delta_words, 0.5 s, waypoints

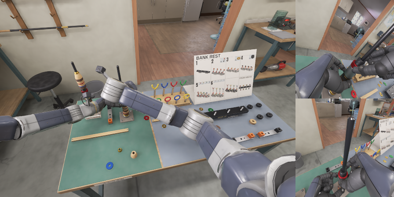R -122 460 486, -38 86 33, 66 0 75, 14, tips 14 26 124, 15 66 125, 7 44 67, -10 40 59, -21 39 54. L -130 517 488, 92 38 10, 11 0 -99, 14, tips 15 -26 125, 15 -65 126, 6 -45 63, -10 -43 56, -22 -42 50. Base. Head -12 45. Camera 645, 0 71 70, 100 0 0

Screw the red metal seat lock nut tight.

R left 2 near 1 cw 22 close 14t504516496i502484496m500501496r500501498l500501499 L left 1 close 14t501486497i502517495m500500500r500500500l500500500 B500500500
